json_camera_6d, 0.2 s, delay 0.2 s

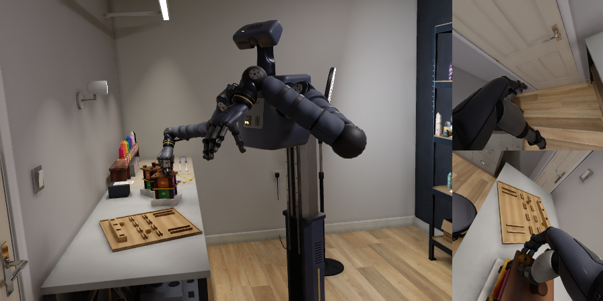R -297 115 2230, 7 99 14, -20 15 -97, 19, tips 14 30 124, 24 64 125, 7 64 124, -10 40 63, -21 39 57. L -3 4 1178, 7 99 16, 84 -14 52, 96, tips 15 12 123, 21 -106 124, 4 -106 125, -13 -107 122, -28 -104 102. Base. Camera 625, -6 -99 -16
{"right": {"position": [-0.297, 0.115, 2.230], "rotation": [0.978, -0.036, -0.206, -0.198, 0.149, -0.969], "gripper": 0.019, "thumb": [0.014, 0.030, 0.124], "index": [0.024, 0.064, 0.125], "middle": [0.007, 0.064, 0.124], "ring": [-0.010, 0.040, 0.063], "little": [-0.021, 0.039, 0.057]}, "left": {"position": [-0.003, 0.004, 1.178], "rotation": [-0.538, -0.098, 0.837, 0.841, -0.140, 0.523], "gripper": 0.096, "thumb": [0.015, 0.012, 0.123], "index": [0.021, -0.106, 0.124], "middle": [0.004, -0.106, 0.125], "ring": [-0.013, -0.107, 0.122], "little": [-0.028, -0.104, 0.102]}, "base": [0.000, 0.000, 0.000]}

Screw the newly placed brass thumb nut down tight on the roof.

{"right": {"position": [-0.295, 0.115, 2.231], "rotation": [0.527, 0.097, -0.845, -0.849, 0.116, -0.516], "gripper": 0.004, "thumb": [0.016, 0.039, 0.122], "index": [0.023, 0.059, 0.124], "middle": [0.006, 0.060, 0.124], "ring": [-0.010, 0.040, 0.058], "little": [-0.021, 0.039, 0.054]}, "left": {"position": [-0.002, 0.004, 1.178], "rotation": [-0.538, -0.099, 0.837, 0.841, -0.139, 0.524], "gripper": 0.096, "thumb": [0.015, 0.012, 0.123], "index": [0.021, -0.106, 0.124], "middle": [0.004, -0.106, 0.125], "ring": [-0.013, -0.107, 0.122], "little": [-0.028, -0.104, 0.102]}, "base": [0.000, 0.000, 0.000]}
